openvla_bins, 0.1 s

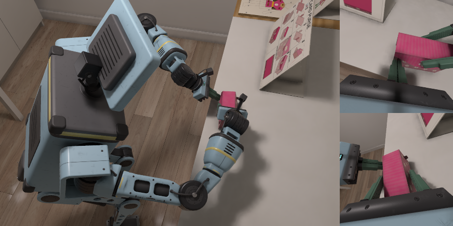R 246 -22 1442, 4 -29 96, 99 17 2, 70. L 208 -69 1502, 76 42 49, -13 85 -52, 1. Base. Camera 2050, -8 -55 -83

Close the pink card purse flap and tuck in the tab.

128 128 127 129 124 131 161 128 128 128 128 128 128 0 128 128 128
